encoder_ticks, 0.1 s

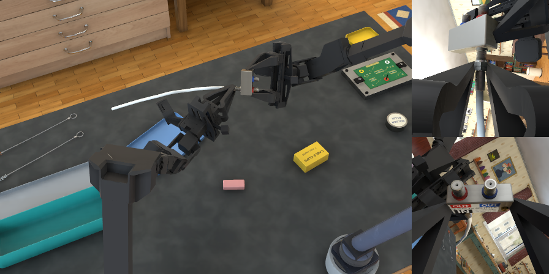R joints 39 36 96 129 78 -30, 401 4 200, -3 95 32, 39 -28 88, 54. L joints 41 26 117 153 73 -76, 409 48 188, 36 -89 27, 15 -23 -96, 10. Camera -284 455 1007, 57 -28 -77, -48 -88 -4
2491,2457,3141,3517,2934,1706,54,2515,2341,3381,3786,2873,1180,10

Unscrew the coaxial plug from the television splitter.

2487,2456,3140,3500,2924,1700,44,2513,2337,3381,3774,2850,1202,0
